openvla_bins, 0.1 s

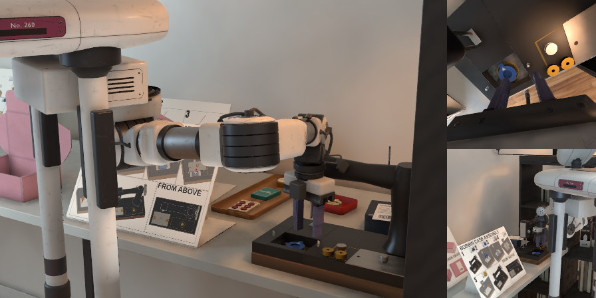R 186 174 1516, 1 97 26, 64 20 -75, 45. Base. Camera 1505, 0 -97 -26

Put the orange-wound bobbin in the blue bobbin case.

138 129 124 128 107 123 83 128 128 128
